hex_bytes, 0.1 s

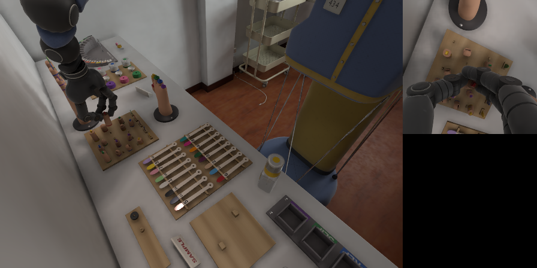R -360 467 516, -10 98 18, 52 -11 85, 0, tips 0 -13 175, 15 -4 172, -15 19 179. Base. Camera 1365, -4 75 66, 100 5 0

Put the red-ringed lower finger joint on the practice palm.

81589F7147FA7F57E3FFF80080080080080C805800800800800800800
